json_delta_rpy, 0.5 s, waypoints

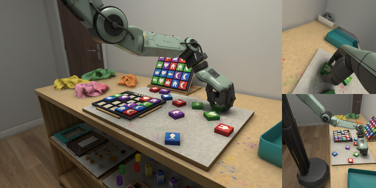R 696 -290 43, 17 -2 -98, -11 -99 0, 25, tips 20 26 149, 19 86 150, 8 53 86, -13 49 76. Base. Camera -26 -542 348, 68 65 -33, 68 -73 -5

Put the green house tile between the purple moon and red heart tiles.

{"arm": {"position": {"x": -10.3, "y": 19.5, "z": 33.2}, "rotation": {"roll": 0.8, "pitch": 0.1, "yaw": 12.3}, "grip": 0.08, "thumb": {"thumb_x": 0.0, "thumb_y": 5.6, "thumb_z": -0.7}, "index": {"index_x": 0.2, "index_y": -4.8, "index_z": -0.7}, "middle": {"middle_x": 0.0, "middle_y": 0.0, "middle_z": -5.0}, "ring": {"ring_x": 0.0, "ring_y": 0.0, "ring_z": -4.0}}}
